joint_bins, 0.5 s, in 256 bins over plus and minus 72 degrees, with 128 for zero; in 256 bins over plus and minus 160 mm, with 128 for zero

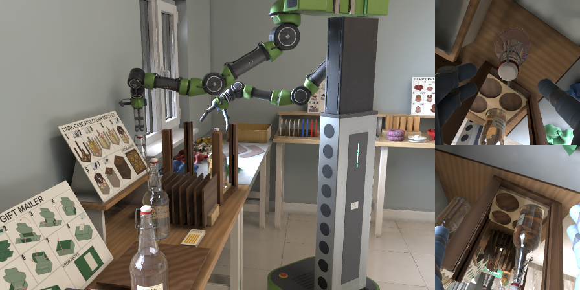R joints -43 34 66 43 -52 157, 496 346 1058, -21 45 -87, -48 -82 -32, 126, tips 0 -75 145, 12 74 146, -12 74 146. L joints 63 52 48 35 -94 103, 430 800 1091, -8 2 -100, 94 -32 -8, 66, tips 0 42 145, 12 -41 146, -12 -41 146. Torso joints 751. Base. Camera -1381 1468 1414, 84 -51 -21, -52 -85 -1

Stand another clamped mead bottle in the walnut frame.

128 128 128 128 128 128 255 128 128 128 128 128 128 128 128 128 128 128 126 128 130 127 122 128 124 128 128 132 128 128 131 128 128 128 128 128
